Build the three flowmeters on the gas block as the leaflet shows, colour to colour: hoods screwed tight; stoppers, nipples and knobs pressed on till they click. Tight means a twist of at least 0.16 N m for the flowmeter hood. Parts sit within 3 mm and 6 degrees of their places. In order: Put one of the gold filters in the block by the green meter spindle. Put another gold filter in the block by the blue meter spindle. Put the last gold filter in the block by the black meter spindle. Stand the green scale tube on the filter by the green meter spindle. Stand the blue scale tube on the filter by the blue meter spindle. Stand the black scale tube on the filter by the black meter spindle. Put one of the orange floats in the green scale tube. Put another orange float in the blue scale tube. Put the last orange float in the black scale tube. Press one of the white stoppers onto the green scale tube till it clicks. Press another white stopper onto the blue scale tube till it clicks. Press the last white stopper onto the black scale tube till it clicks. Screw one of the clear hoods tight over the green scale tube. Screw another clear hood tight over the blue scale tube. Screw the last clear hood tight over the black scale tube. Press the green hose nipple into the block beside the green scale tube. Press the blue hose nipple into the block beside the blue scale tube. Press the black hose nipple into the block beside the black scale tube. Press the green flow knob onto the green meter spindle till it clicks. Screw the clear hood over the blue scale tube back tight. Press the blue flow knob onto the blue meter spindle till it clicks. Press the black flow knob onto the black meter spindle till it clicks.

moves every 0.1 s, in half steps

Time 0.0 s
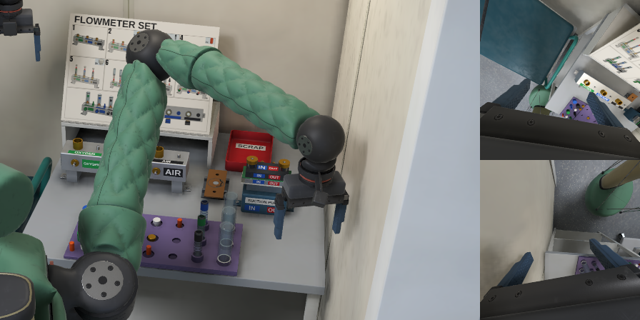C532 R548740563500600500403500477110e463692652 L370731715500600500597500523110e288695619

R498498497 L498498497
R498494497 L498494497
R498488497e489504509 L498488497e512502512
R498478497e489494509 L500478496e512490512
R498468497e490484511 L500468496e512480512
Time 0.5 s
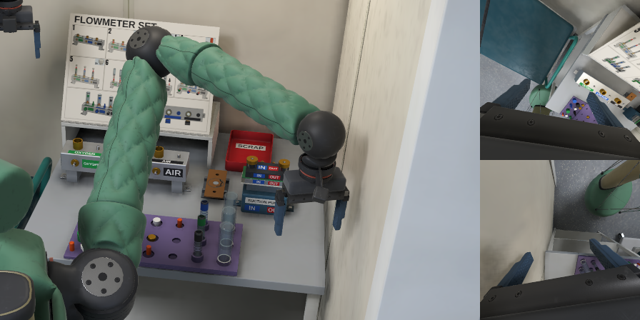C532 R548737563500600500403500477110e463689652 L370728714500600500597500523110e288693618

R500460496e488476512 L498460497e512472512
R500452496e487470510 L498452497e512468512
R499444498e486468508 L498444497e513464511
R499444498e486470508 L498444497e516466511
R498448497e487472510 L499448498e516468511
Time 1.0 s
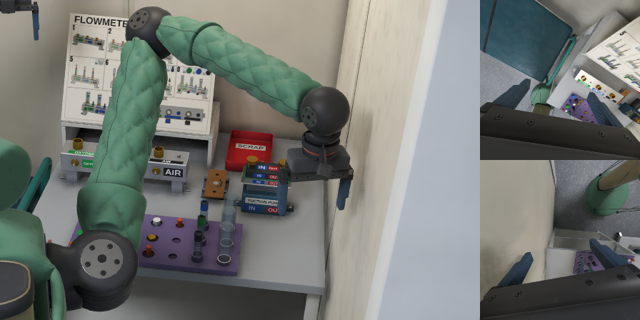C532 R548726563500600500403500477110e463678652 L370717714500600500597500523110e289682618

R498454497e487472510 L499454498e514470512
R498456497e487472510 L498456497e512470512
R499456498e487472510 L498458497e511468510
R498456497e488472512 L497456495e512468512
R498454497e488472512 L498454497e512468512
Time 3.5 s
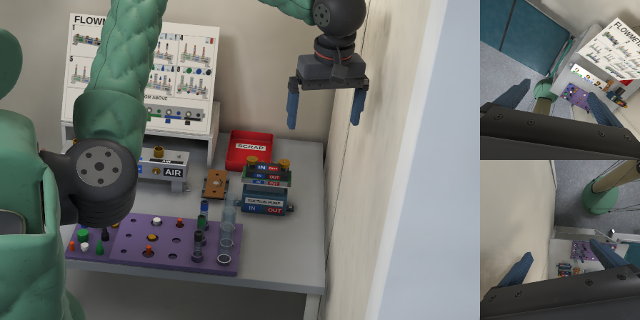C532 R548678564500600500403500477110e463629652 L370669715500600500597500523110e288633618

hold
hold
B501502495
B503507484
B505513469
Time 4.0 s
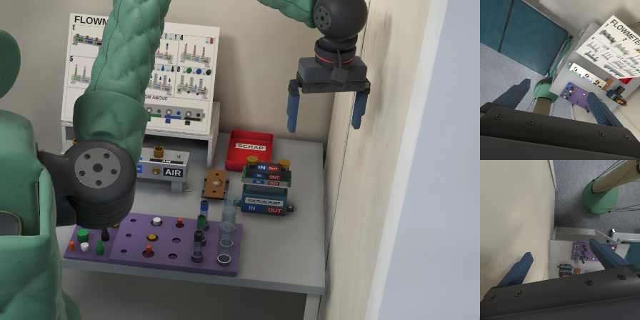C532 R548678559500600500402500480110e465629651 L375669715500600500598500520110e289632621

B507518455
B509522444
B511525436
B513528428
B514530425
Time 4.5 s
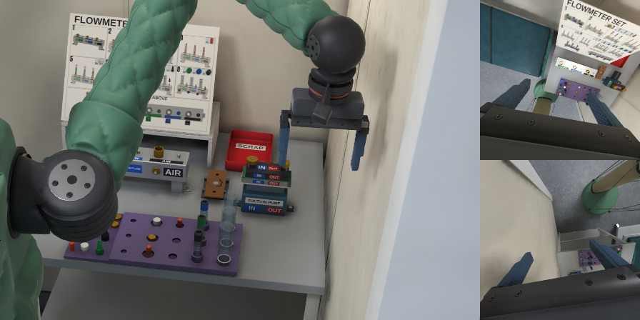C532 R543678529500600500400500500110e481629635 L405669718500600500600500500110e303632644

B513529428
B512528429
B510524439
B509521447
B507516459
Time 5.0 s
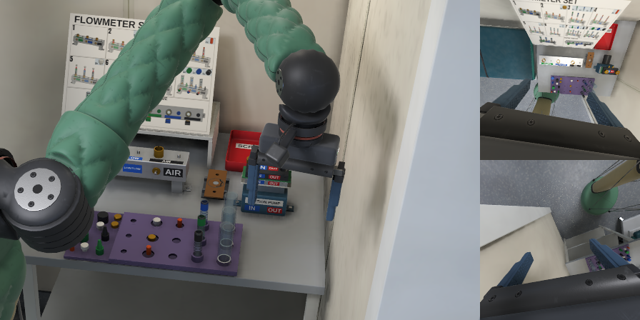C532 R529678495500600500403500525110e495629615 L442669713500600500597500475110e323632665

B504510474
R497496498 B502504488
hold
hold
hold
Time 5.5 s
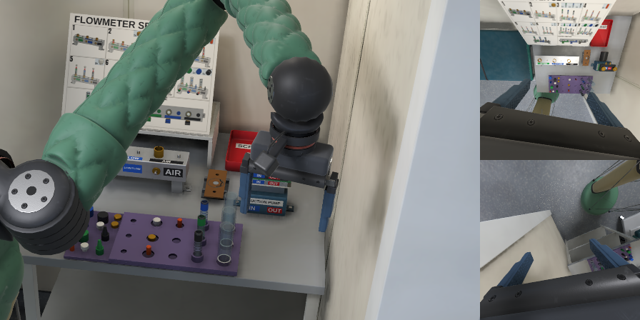C532 R527678491500600500404500529110e497629610 L448669711500600500596500472110e329632669

hold
hold
L498494487
R496498498 L504496472501498498460
L510524453501496498460
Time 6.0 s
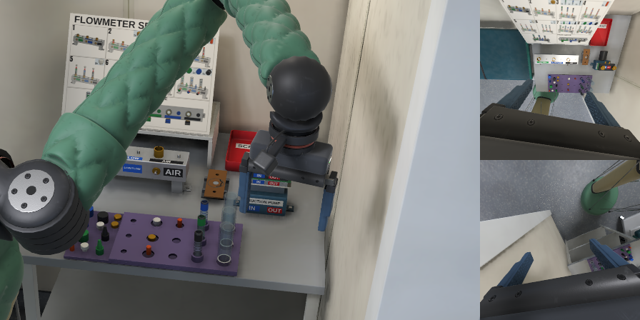C532 R526678491500600500404500529110e497629610 L448669708500600500596500473091e328632669

L512560440500494500460e508522511
L512582436500494500460e508526514
L512586436500494500467e510528515
L512586436498494499500e514532517
L512588436498494499500e518534517
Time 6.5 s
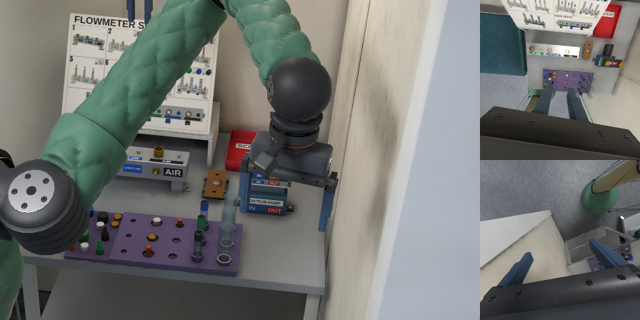C532 R526678491500600500404500529110e497629610 L453692691500600500598500478029e326636671

L511588442500496500500e522534514
L510588444500496500500e525534513
L510590444500496500500e526538514
L510590448500496500500e530542516
L509596450498496499500e532546517
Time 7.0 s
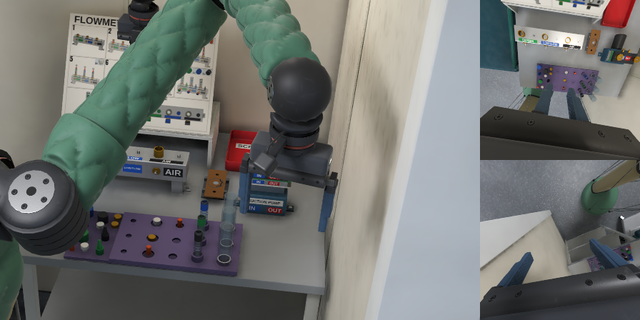C532 R526678491500600500404500529110e497629610 L456717677500600500598501482029e330643674

L509594455498496499500e533544516
L509598455500496500500e535548515
L509598455500496500500e536548513
L507596458501496498500e537548511
L507600458501496498500e539552512
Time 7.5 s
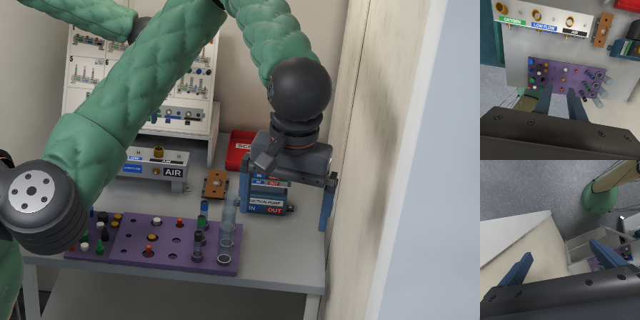C532 R527678491500600500404500529110e497629610 L459744665500600500599500485029e337652677

L507596463e542556511
L507598463500496500500e543558510
L507598463e544558508
L508600461500496500500e547560505
L508598461e545560504
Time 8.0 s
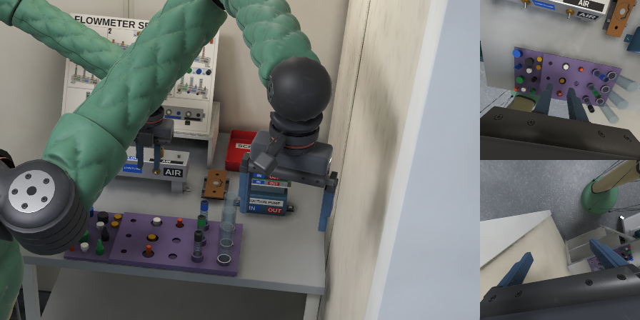C532 R526678491500600500404500529110e497629610 L462772656500600500599500489029e347664678

L506598460498498499500e546564503
L505596462500496500500
L507598463
L508592465501498498500e542568498
L504582472501498498500e536560497
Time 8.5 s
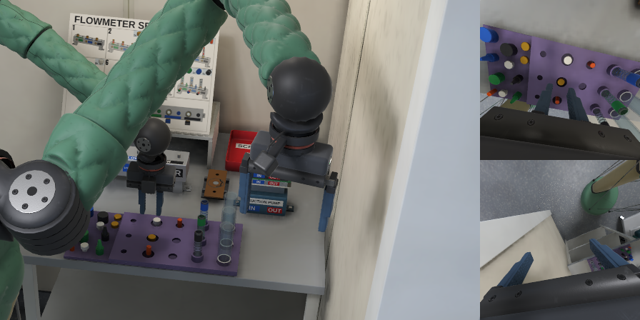C532 R527678491500600500404500529110e497629610 L464798646500600500600500491029e358679678

L502562480e530546496
L500540491
L498518495
hold
L496496498
hold
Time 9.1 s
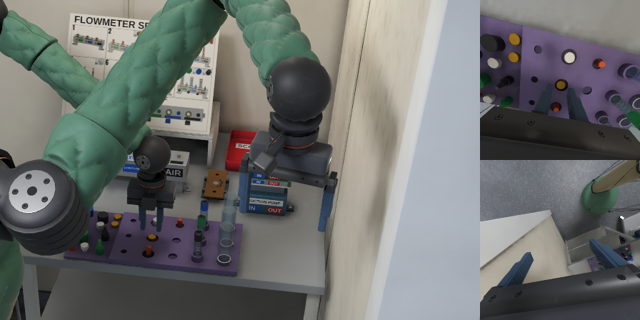C532 R526678491500600500404500529110e497629611 L464806644500600500600500491029e361685678

hold
hold
hold
L496494498
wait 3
L499514497
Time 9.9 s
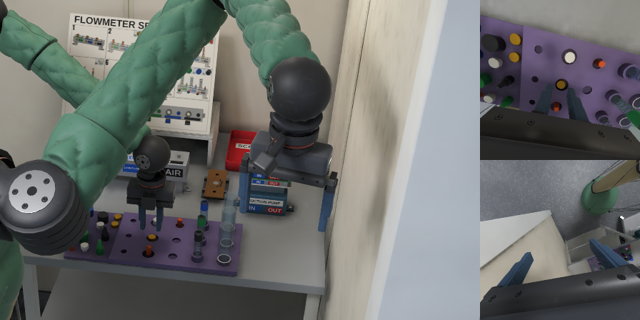C532 R526678491500600500404500529110e497629611 L464806644500600500600500491029e361685678

L502530496500498500500
L502534496
L498524499
L497512501
hold
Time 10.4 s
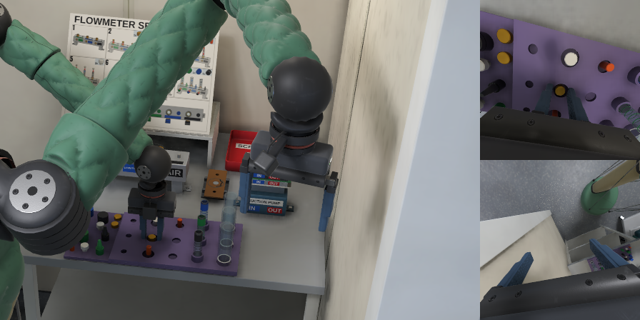C532 R527678491500600500404500529110e497629611 L465813644500600500600500492029e363690678

hold
L497496496500500500494
hold
hold
L498498499500500500494
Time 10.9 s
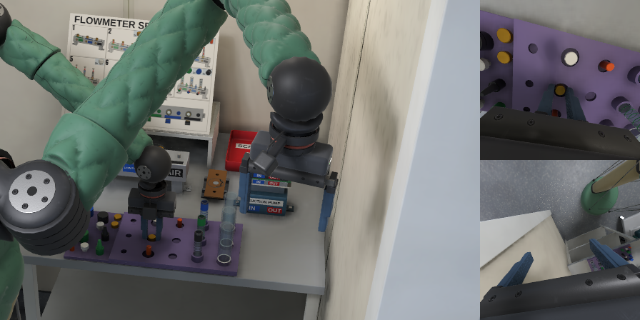C532 R527678491500600500404500529110e497629611 L465813644500600500600500492019e363690678

hold
L496496498501500498494
hold
L498498499
hold
L498496499500500500494
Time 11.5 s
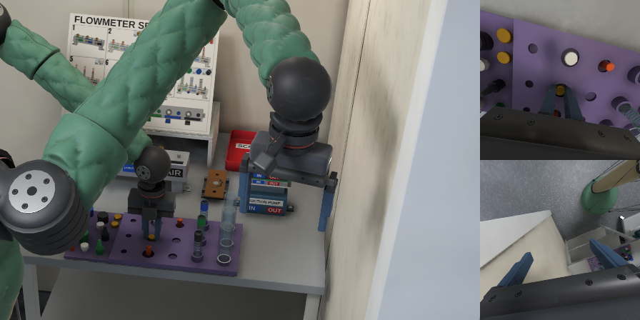C532 R526678491500600500404500529110e497629611 L465813644500600500600500492017e363690678

hold
hold
L495478502e497494501
L488456509e486482504
L470440529e462470511
L451438548e440472517
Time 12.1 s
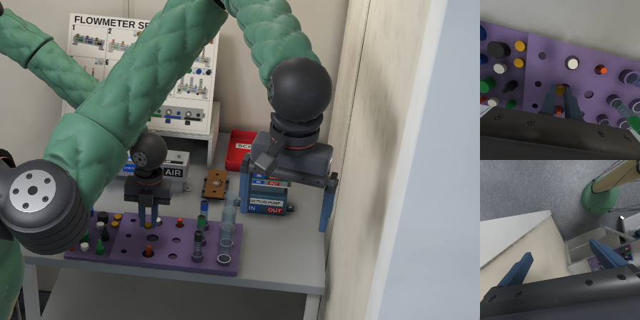C532 R527678491500600500404500529110e497629611 L461804649500600501600500492017e358684679

L438444567e425474520
L433454573e424478518
L432462574e425486516
L435466574e429492513
L432468574e428490511
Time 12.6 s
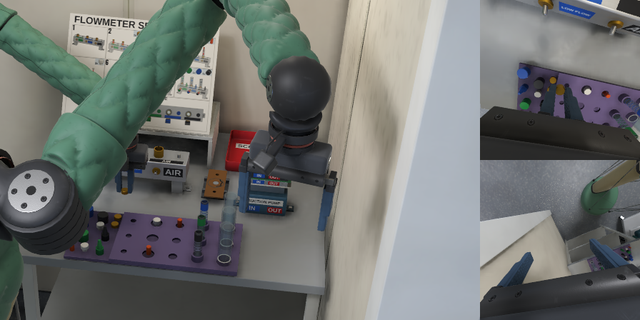C532 R526678491500600500404500529110e497629610 L444793669500600500600500492017e336676684

L432468574e424490509
L432468574e430496507
L428468577e431500505
L429468575e435500503
L432468574e438498500
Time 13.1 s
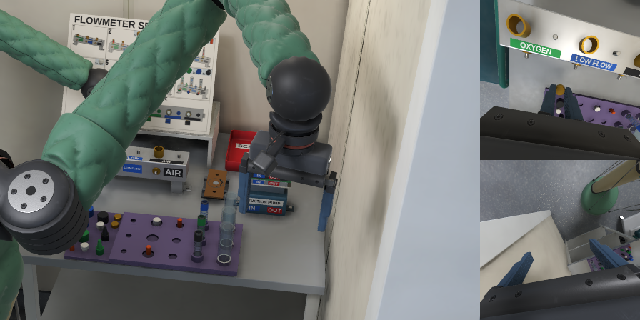C532 R526678491500600500404500529110e497629610 L426785689500600500600500492017e315672685

L431466576500500500500e436500499
L432470574e444504499
L434474571e449504497
L440482563
L457498545
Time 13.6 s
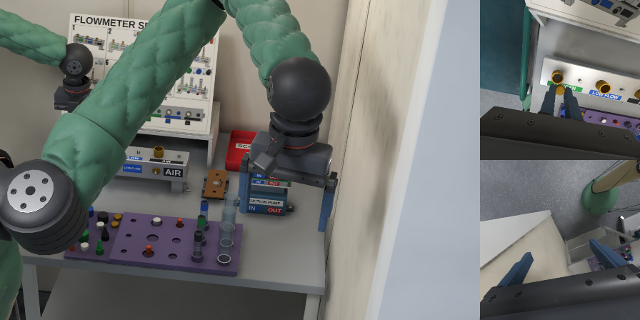C532 R526678491500600500404500529110e497629610 L410779708500600500600500492017e298670684

L480512521
L492512507
hold
hold
hold
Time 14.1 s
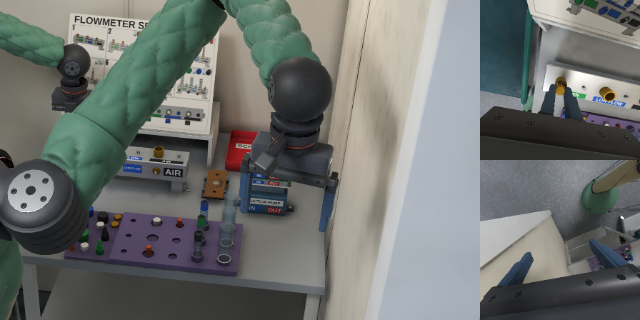C532 R527678491500600500404500529110e498629610 L409782710500600500600500492017e296672684

L498500499
L500504500
L501508498
L499506497
L498506499
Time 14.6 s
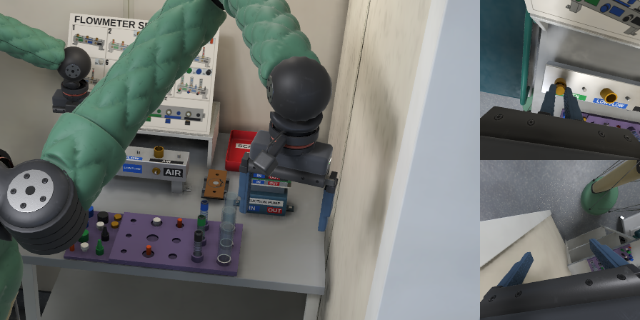C532 R526678491500600500404500529110e497629610 L409784710500600500600500492017e297673684

L498506499
hold
hold
hold
L496498498500500500512
hold
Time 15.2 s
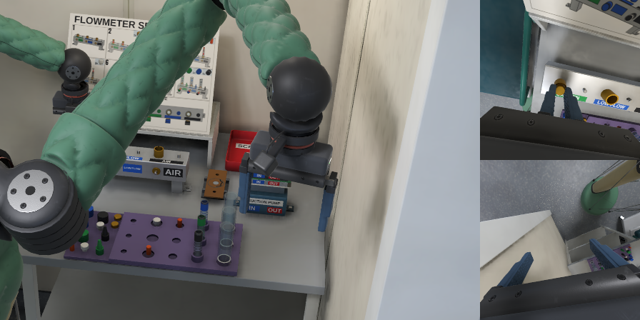C532 R526678491500600500404500529110e497629610 L409785710500600500600500492017e297674685

hold
hold
L502486492500502500500
L509470484500504500500e516490500
L523466462500510500500
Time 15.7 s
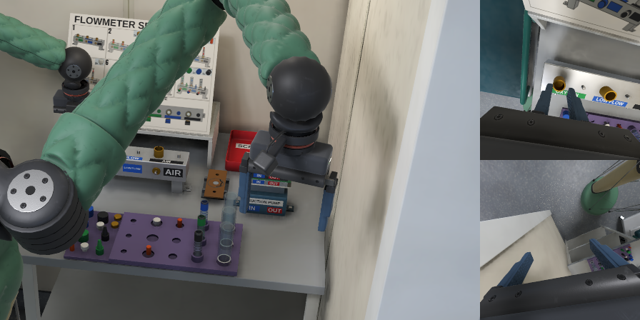C532 R526678492500600500404500529110e497629610 L410782709500600500600500491029e298672684

L544478433500518500500
L558494411500524500500e561504506
L562510408500524500500e570508506
L561524410500524500500e571518507
L558538411500524500500e576530507
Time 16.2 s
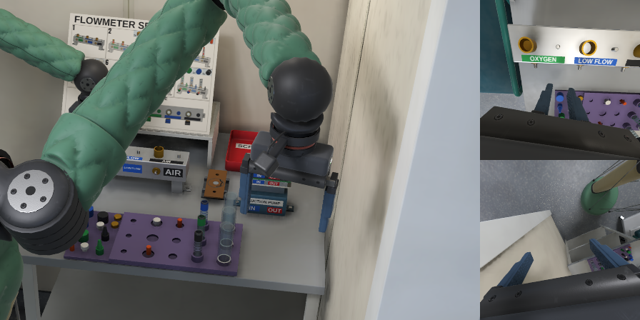C532 R527678491500600500404500529110e497629610 L425783688500600500596500471029e311670685

L555550416501522498500e579542507
L550558422499520497500e575546505
L546562429498520499500e579550502
L543564435500518500500
L532558449500514500500
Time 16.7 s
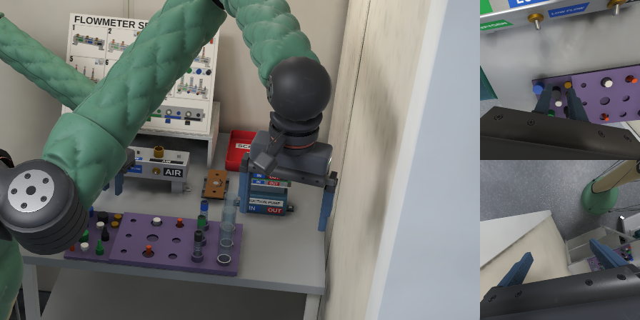C532 R526678491500600500404500529110e497629610 L438798668500600500589500454029e330680685

L518546467
L506528485501504498500
L499510493
L498498499
hold
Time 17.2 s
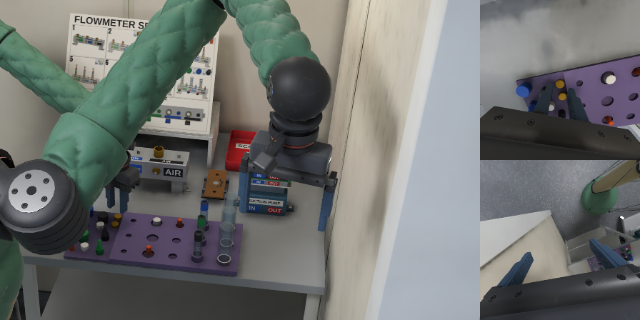C532 R526678491500600500404500529110e497629610 L441806663500600500587500450029e335685685

hold
L498514499e512516500
L497530501
L498532499
L498522499
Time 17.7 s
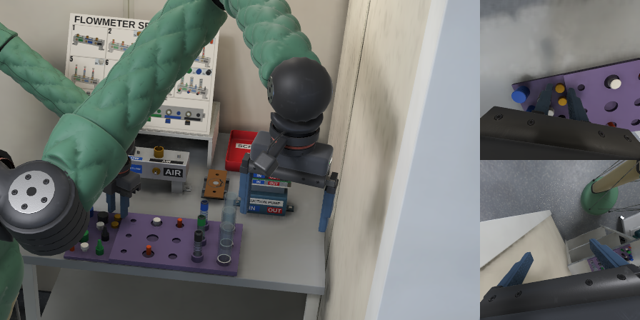C532 R527678491500600500404500529110e497629610 L442811664500600500587500450029e337688685

L496512498
hold
hold
L499496497500500500494
hold
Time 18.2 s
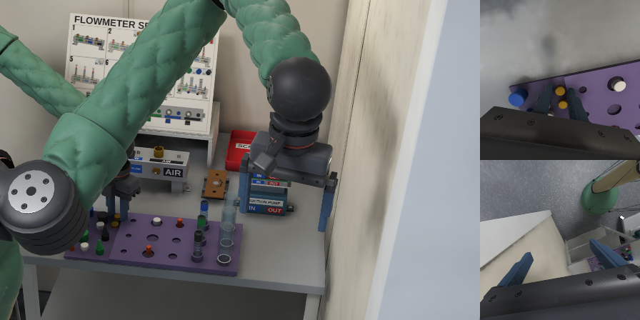C532 R526678491500600500404500529110e497629610 L441813663500600500587500450027e337689685

L498498499
L496498498500500500494
hold
L496498498500500500494
hold
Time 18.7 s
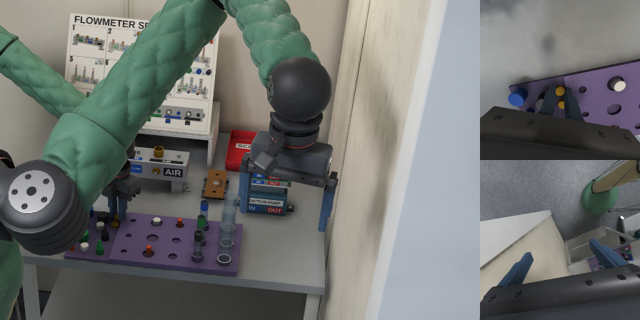C532 R526678491500600500404500529110e497629610 L441813663500600500587500450017e337689685

L498496499500500500494
hold
L498498499
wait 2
L497478501
L497454505500498500500e494478499
L496430520500492500500e485462499
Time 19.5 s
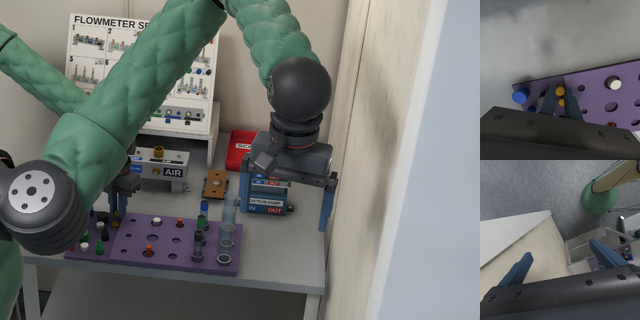C532 R526678491500600500404500529110e497629610 L441809664500600500587500451017e336686685

L491418536500488500500e475462500
L490416560500482500500e465470501
L487432573500480500500e472480501
L487442586500476500500e472486501
L488448589500474500500e478496502
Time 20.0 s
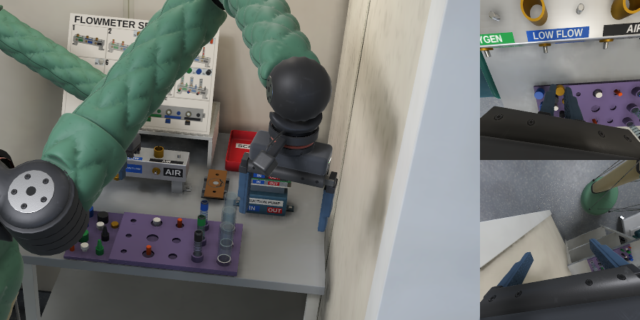C532 R526678491500600500404500529110e497629610 L439790681500600500594500466017e327676685

L488454589500474500500e483502502
L488456589501474498500e488498500
L487462586503476499500
L486472575502478501500
L490492552500484500500
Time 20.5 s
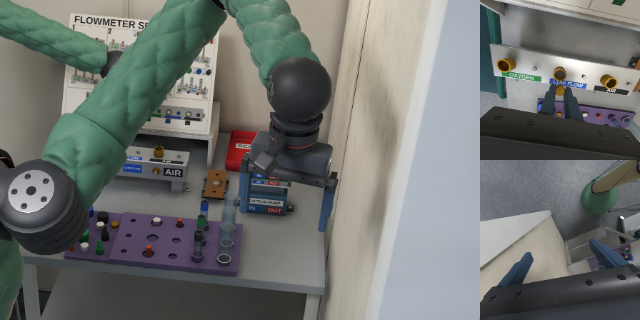C532 R526678491500600500404500529110e497629610 L437780704500600500599500488017e321674685

L495508527500492500500
L497510510
hold
hold
hold
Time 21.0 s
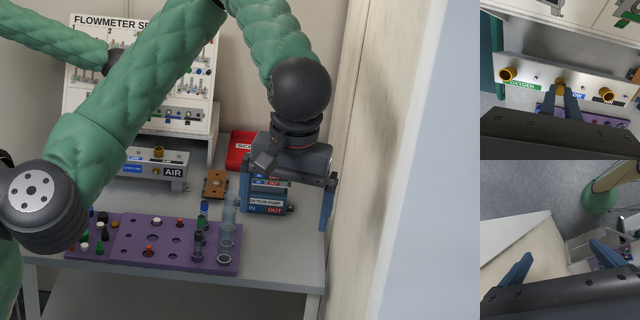C532 R527678491500600500404500529110e497629610 L437782708500600500600500492017e321676685

L496498498
hold
hold
hold
hold
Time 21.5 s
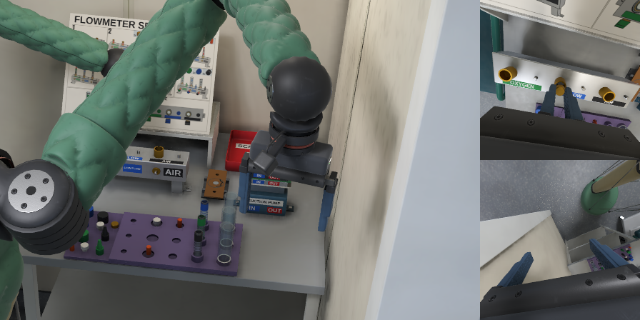C532 R526678491500600500404500529110e497629610 L436782708500600500600500491017e321676685

hold
L496502498
L498506499
L497506501
L498504499
L496506498e515514501
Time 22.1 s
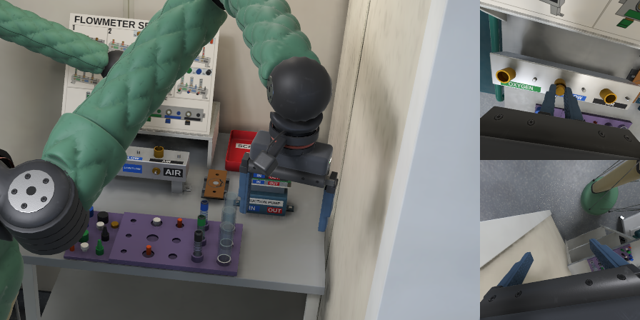C532 R526678491500600500404500529110e497629610 L436784708500600500600500492017e322677686

L496506498e515514501
Le513510501
hold
hold
hold
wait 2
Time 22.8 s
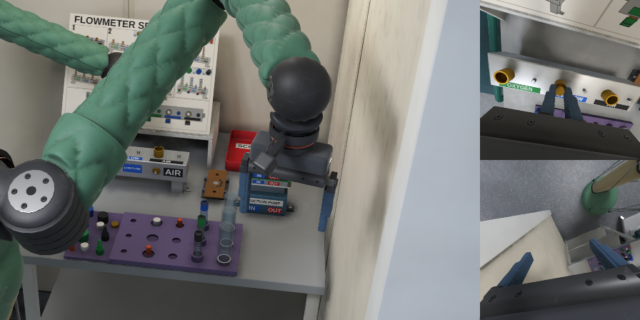C532 R526678491500600500404500529110e497629610 L436785708500600500600500491017e322677686

hold
hold
L499496497500500500512
hold
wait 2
L497488494501504498500
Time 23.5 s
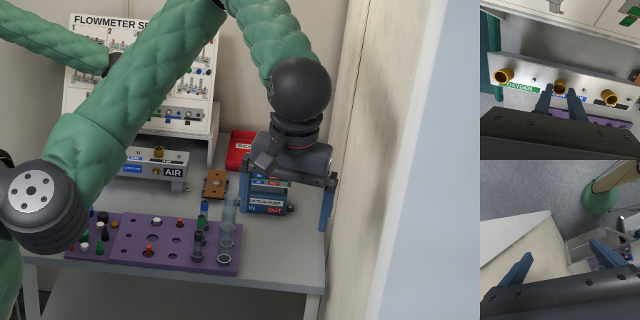C532 R526678491500600500404500529110e497629610 L437785708500600500600500491029e323677686

L497472485501510498500
L498466470500524500500
L503474449500542500500
L503488436500554500500e509504500
L504498431500556500500e513506501
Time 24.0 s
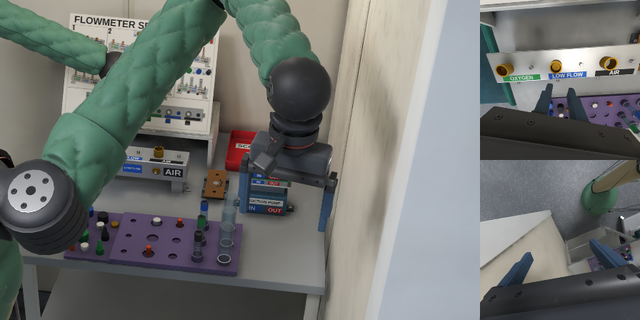C532 R526678491500600500404500529110e497629610 L437779698500600500593500464029e321674685

L503504433500556500500e515512501
L503508433500556500500
L503514433500558500500
L504522434500556500500
L503530433500556500500e526526503
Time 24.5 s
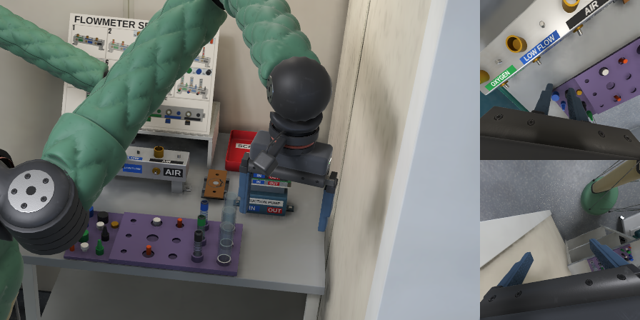C532 R526678491500600500404500529110e497629610 L439784679500600500558500418029e323676685

L503538433500554500500e529526502
L505546432500556500500e530536503
L504552431500556500500e533540502
L503552436500554500500
L503556436500554500500
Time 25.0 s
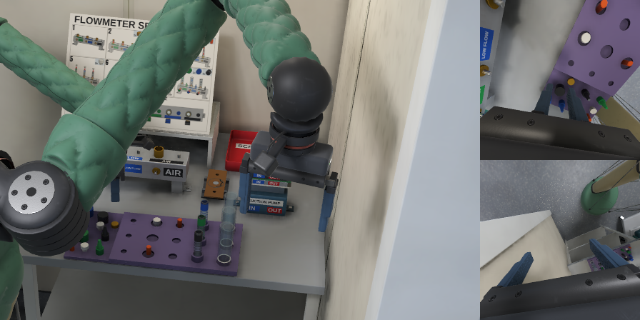C532 R527678491500600500404500529110e497629610 L440796663500600500515500401029e330683686

L501552448500544500500
L498544467500528500500
L498528483500512500500e519522499
L499512493
L498498499500500500500
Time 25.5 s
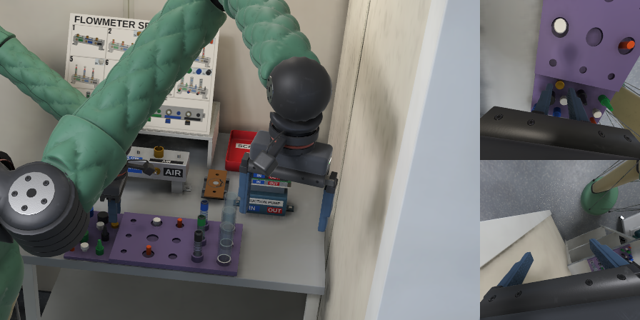C532 R526678491500600500404500529110e497630610 L441807655500600500492500400029e335688685

hold
hold
L498514499
L498530499
L497532496
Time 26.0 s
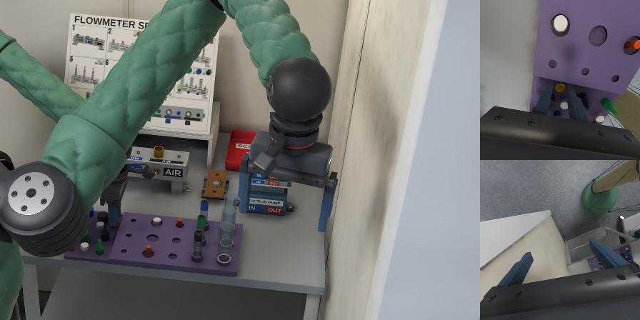C532 R526678491500600500404500529110e497630610 L441811656500600500492500400029e335691686

L496522498
L496512498
hold
hold
L498496499501500498494
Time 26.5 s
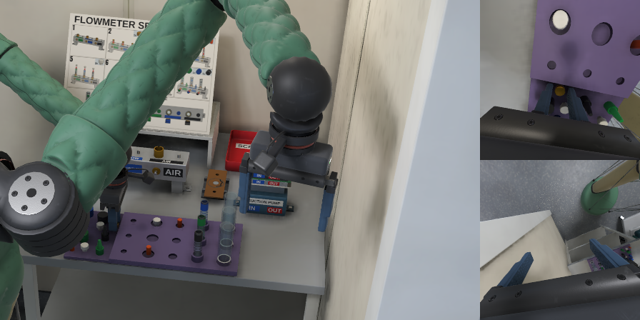C532 R526678491500600500404500529110e497629610 L440813655500600500492500400029e336693686

hold
L498498499500500500494
hold
L498498499500500500494
hold
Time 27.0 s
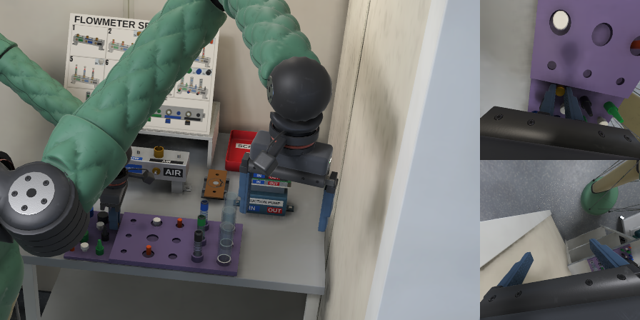C532 R526678491500600500404500529110e497629610 L440813655500600500492500400017e336694686

hold
L496496498
L496496498500500500494
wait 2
L502478505500494500500
L506456515500486500500e496482500
L514446533500470500500e496478500
L522446551500454500500e505484498
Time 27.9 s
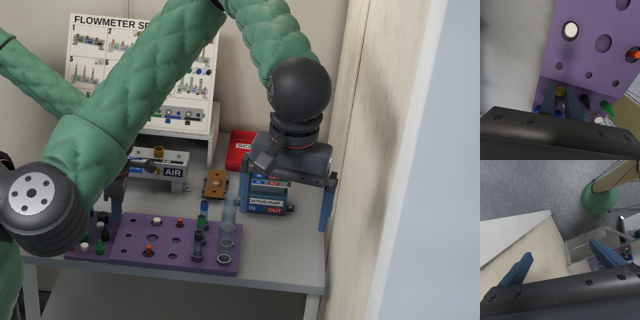C532 R526678491500600500404500529110e497629610 L442806659500600500504500400017e335689686

L525450562500444500500e503488499
L527458563501442498500e510498499
L526462560501444498500e513500498
L526460560500444500500e518496496
L526460560500444500500e518498496
